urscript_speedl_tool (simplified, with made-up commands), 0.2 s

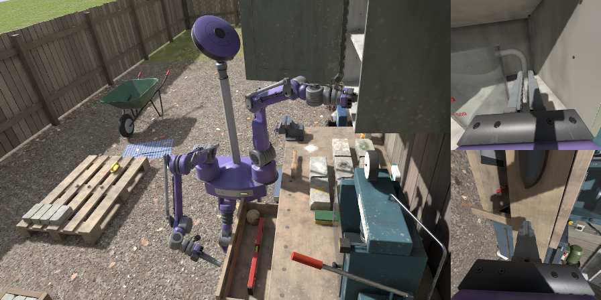R -190 1251 988, 85 43 -32, 40 -90 -15, 0. L 510 511 1067, 91 0 -42, -42 6 -91, 9. Camera 1304, -7 52 85, 99 13 0

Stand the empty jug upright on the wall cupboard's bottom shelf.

right: speedl(in_tool([0.000, 0.000, 0.000, 0.00, 0.00, 0.00]), a=5)
right: rq_move(255)
left: speedl(in_tool([0.000, 0.000, 0.000, 0.00, 0.00, -0.02]), a=5)
left: rq_move(140)
